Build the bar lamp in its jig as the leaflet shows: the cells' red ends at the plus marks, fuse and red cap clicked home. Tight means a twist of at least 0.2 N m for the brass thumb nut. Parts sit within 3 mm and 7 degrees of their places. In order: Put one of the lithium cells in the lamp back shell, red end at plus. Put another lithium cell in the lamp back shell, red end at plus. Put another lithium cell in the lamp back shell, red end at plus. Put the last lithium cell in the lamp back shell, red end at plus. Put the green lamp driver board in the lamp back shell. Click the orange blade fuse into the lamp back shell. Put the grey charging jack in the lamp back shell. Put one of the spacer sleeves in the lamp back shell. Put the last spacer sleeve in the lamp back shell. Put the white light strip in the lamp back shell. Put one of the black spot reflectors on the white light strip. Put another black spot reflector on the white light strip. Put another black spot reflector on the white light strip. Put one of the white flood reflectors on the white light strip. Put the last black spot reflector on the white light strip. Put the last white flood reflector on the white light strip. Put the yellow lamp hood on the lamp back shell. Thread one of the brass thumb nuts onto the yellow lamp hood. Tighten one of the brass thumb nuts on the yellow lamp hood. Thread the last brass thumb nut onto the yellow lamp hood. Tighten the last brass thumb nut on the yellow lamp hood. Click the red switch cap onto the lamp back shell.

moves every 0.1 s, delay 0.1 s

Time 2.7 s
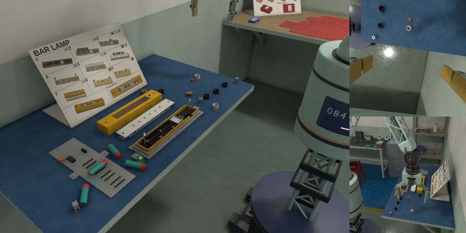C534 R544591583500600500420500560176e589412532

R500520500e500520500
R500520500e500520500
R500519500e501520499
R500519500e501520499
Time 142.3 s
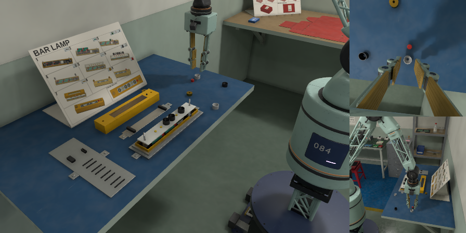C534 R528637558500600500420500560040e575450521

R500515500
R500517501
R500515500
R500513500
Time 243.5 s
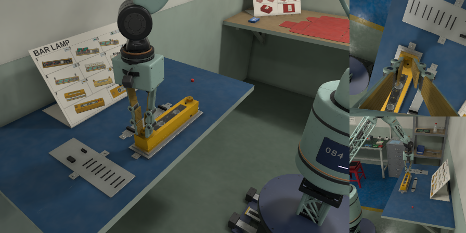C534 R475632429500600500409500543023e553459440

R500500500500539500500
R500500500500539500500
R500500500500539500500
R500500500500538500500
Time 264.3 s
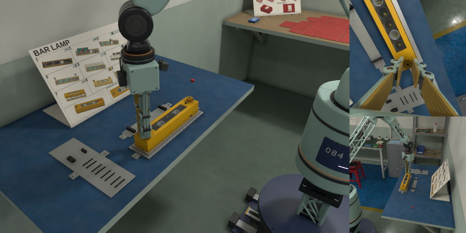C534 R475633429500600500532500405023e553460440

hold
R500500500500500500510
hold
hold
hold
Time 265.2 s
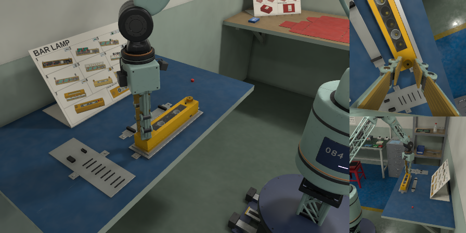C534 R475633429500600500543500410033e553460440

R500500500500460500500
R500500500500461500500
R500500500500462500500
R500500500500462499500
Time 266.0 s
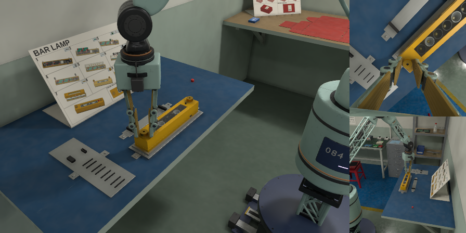C534 R475633429500600500600500509033e553460440

R500500500500462500500
R500500500500462500500
R500500500500461500500
R500500500500461500500
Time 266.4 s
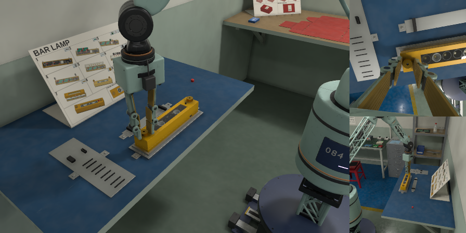C534 R475633429500600500582500557033e553460440

R500500500500462500500
R500500500500461500500
R500500500500461500500
R500500500500462500500
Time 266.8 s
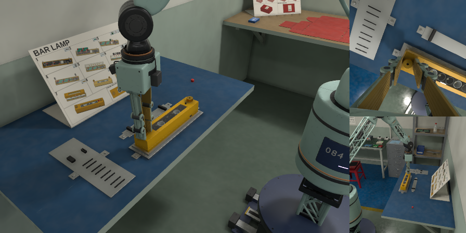C534 R475633429500600500527500596033e553460440

R500500500500462500500
R500500500500461500500
R500500500500461500500
R500500500500461500500
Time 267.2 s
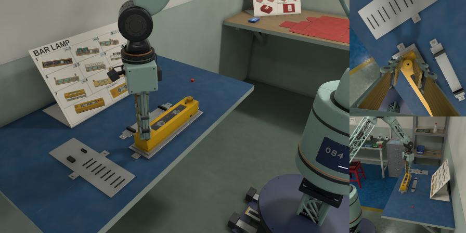C534 R475633429500600500468500595033e553460440

R500500500500461500500
R500500500500462500500
R500500500500462500500
R500500500500461500500
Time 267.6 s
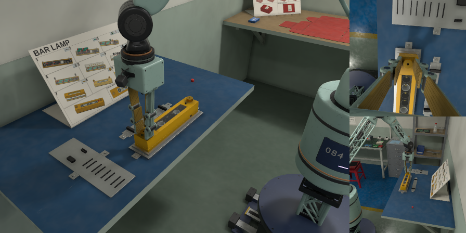C534 R475633429500600500424500565033e553460440

R500500500500461500500
R500500500500462500500
R500500500500462500500
R499500500500463500500
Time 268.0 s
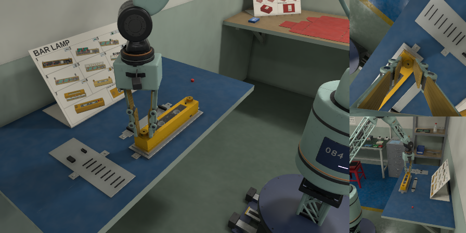C534 R475633429500600500400500504033e552460440

R499500500500476500500
hold
hold
R500500500500500501467
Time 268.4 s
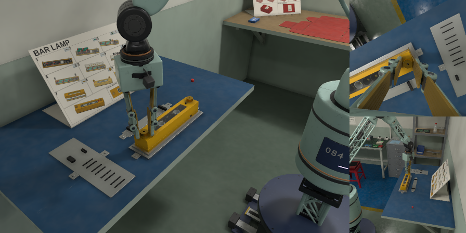C534 R475633429501600500405501468033e552460440

hold
hold
hold
R500500500500502500500
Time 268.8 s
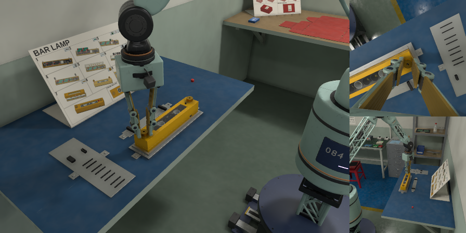C534 R475633429500600500405500468023e553460440

R500500500500516500500
R500500500500532500500
R500500500500539499500
R500500500500539500500
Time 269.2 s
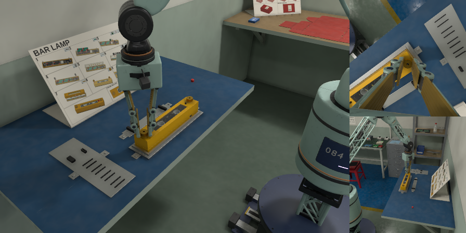C534 R475633429500600500400500492023e553460440

R500500500500539500500
R500500500500539500500
R500500500499540500500
R500500500500540500500
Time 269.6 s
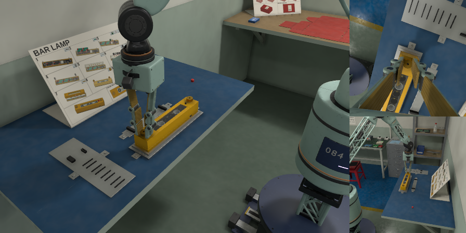C534 R475633429500600500414500551023e553460440

R500500500500539500500
R500500500500539500500
R500500500499540500500
R500500500500540500500
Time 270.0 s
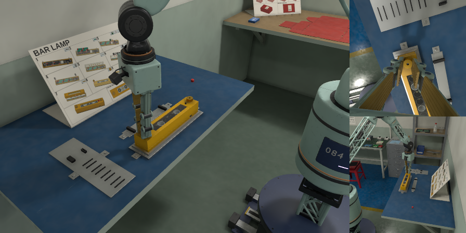C534 R475633429500600500459500591023e553460440

R500500500500539500500
R500500500500539500500
R500500500500539500500
R500500500500540500500
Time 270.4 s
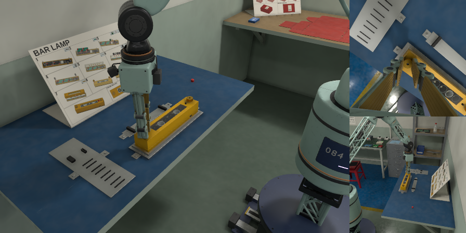C534 R475633429500600500519500598023e553460440

R500500500499540500500
R500500500500540500500
R500500500500539500500
R500500500500539500500
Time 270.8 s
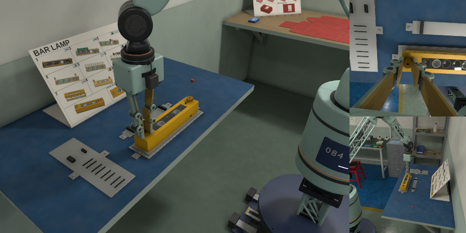C534 R475633429500600500573500569023e553460440

R500500500500540500500
R500500500500534500500
R500500500500518500500
hold
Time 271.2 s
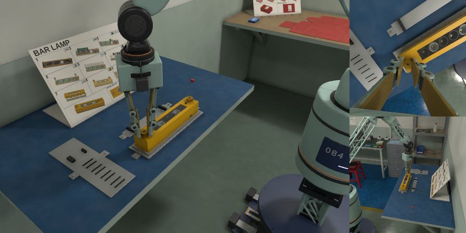C534 R475633429500600500598500519023e553460440

hold
R500500500500512500500
R500500500500521500500
R500500500500516500500
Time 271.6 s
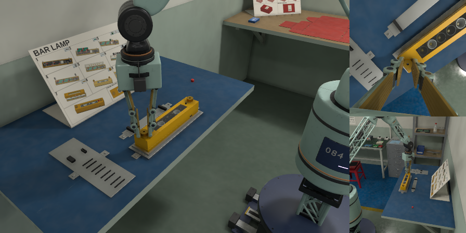C534 R475633429500600500600500508023e553460440

hold
hold
R500500500500501500512
hold
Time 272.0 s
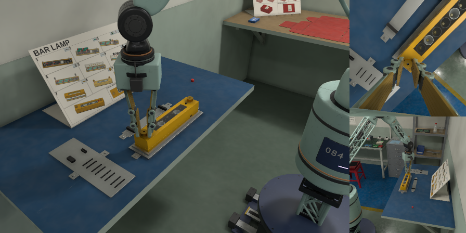C534 R475633429500600500600500495023e553460440

hold
hold
R500498500
R501489502500501500500
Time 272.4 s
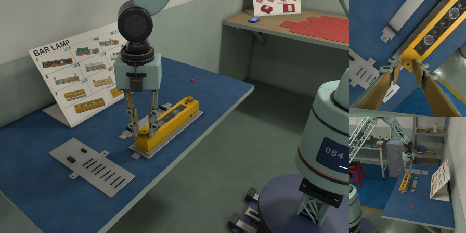C534 R475633429500600500600500494036e552460440

R503481507500503500500
R510482527500504500500
R518491548500505500500
R523497560499505500500
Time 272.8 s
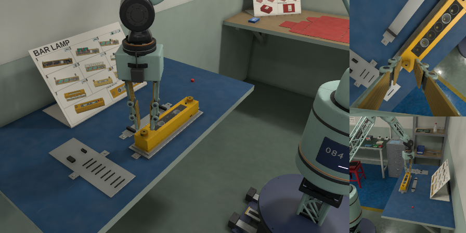C534 R477627434500600500600500491036e557455443

R524499560500504499500
R523501561501504499500
R523502561501503499500
R524502561501503499500
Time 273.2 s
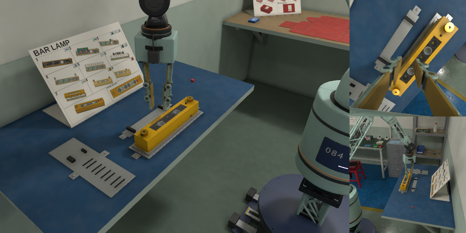C534 R487626460499600499599501484036e563450459

R524502560502504499500
R524503561503505499500
R523503561502505499500
R523503561502504498500
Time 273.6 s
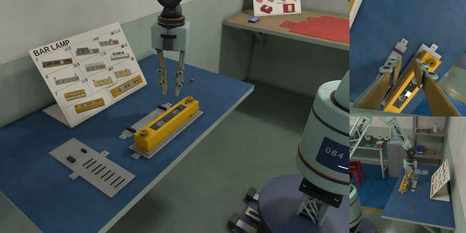C534 R496627484499600498598501479036e568448474

R524503561502504498500
R523504561503504499500
R524504562503504499500
R523506560502503499500
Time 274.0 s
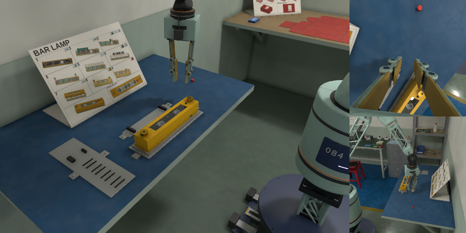C534 R508628514499600498596500472036e573448490

R523509559502504499500
R521512554503505499500
R518514546503504499500
R512515531503503499500
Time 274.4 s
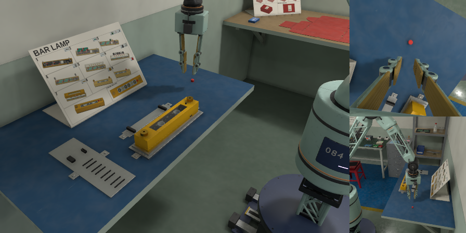C534 R518632539499600498594500466036e577451506

R506514517
R502509506503501499500
hold
hold
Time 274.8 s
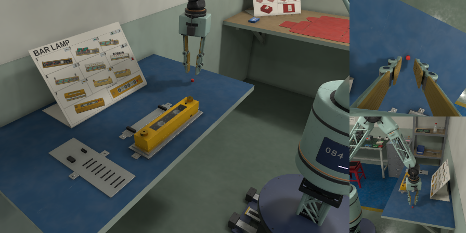C534 R521637548499600499593500463036e576454512

hold
R499509500500500499494
R499517500
R499520500
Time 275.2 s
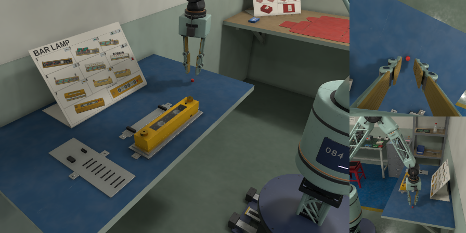C534 R521638548500600500593500463036e575455512

R501516500501499500500
R501514500
R500512500
R500506500
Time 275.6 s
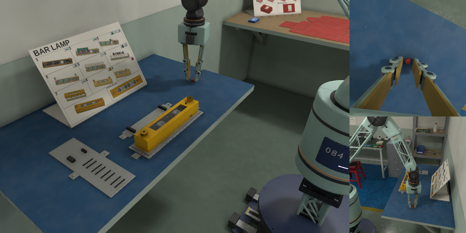C534 R521646548501600500593499463030e570460515

hold
hold
hold
R500500500500500500477
